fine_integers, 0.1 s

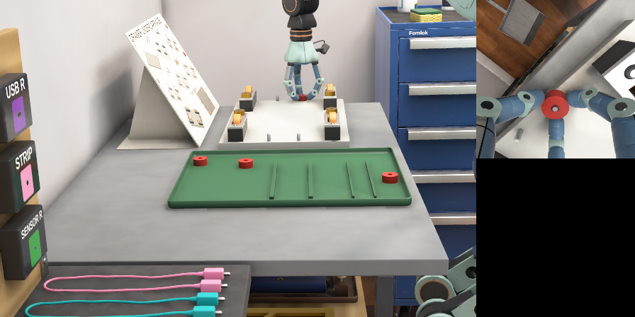R 468 -356 794, 1 0 -100, -35 94 -1, 28, tips 0 -22 146, 18 12 145, -18 12 145. Base. Camera 217 1754 1238, 19 -94 -28, -98 -19 -4
46797,-35613,79352,-5536,30861,-88,2778,0,-2233,14561,1813,1191,14504,-1819,1172,14523,0,0,0

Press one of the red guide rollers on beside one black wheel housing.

46800,-35620,79324,-5533,30861,-90,3215,0,-2526,14654,2088,1236,14594,-2081,1314,14617,-1,-19,1
